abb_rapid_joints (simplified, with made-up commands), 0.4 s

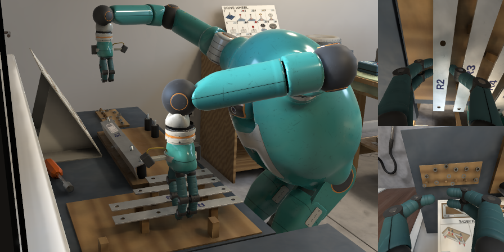R joints 135 104 -99 101 106 -92 -66, 469 -438 132, 0 0 -100, 2 100 0, 20, tips 0 -19 129, 12 18 130, -12 18 130. L joints 125 96 -103 97 -76 78 -66, 507 422 43, 0 1 -100, -1 -100 -1, 27, tips 0 23 145, 12 -21 147, -12 -21 147. Torso joints 355. Base. Camera 830 1262 504, -36 -88 -30, -93 37 1
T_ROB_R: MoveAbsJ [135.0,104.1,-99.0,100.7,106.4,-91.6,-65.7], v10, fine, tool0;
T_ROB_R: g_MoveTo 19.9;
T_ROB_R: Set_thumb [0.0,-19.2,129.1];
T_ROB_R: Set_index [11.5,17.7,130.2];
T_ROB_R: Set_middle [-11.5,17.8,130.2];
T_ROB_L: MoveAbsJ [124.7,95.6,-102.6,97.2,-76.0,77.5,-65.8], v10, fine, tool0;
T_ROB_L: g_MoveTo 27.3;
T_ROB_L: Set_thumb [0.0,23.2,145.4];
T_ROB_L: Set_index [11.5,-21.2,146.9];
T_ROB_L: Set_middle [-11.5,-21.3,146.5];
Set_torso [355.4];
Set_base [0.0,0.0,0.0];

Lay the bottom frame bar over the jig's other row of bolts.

T_ROB_R: g_MoveTo 19.8;
T_ROB_R: Set_thumb [0.0,-19.6,129.4];
T_ROB_R: Set_index [11.5,18.0,130.2];
T_ROB_R: Set_middle [-11.5,18.1,130.3];
T_ROB_L: MoveAbsJ [124.9,95.7,-102.5,97.2,-75.9,77.8,-65.8], v10, fine, tool0;
T_ROB_L: g_MoveTo 12.7;
T_ROB_L: Set_thumb [0.0,12.4,141.5];
T_ROB_L: Set_index [11.5,-13.7,144.5];
T_ROB_L: Set_middle [-11.5,-14.1,144.2];
Set_base [0.0,-0.2,0.0];
